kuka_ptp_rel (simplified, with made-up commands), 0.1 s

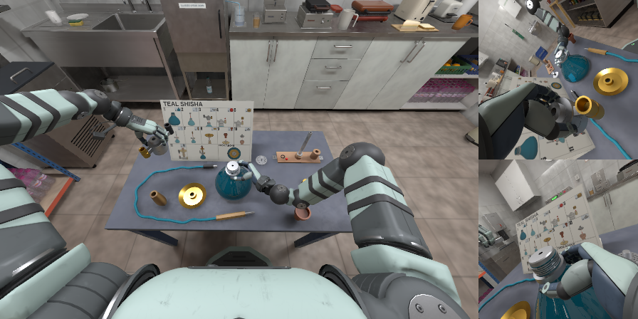R joints 88 20 21 109 -68 32 -24, 460 25 846, 8 97 -23, 100 -9 0, 50, tips 14 9 104, 17 68 105, 4 76 105, -10 85 102. L joints 134 40 10 79 -2 -62 -103, 521 319 947, 0 0 -100, -11 99 0, 49, tips 13 -9 105, 17 -70 105, 3 -72 105, -11 -67 102. Torso joints 683. Base. Head 0 55. Camera 127 2 1405, 57 0 -82, 0 -100 0

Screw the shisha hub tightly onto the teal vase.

R: GRIP(35.1)
L: PTP_REL {A1 0.59, A2 -1.67, A3 0.37, A4 1.28, A5 -0.86, A6 -1.21, A7 -1.01}
L: GRIP(34.5)
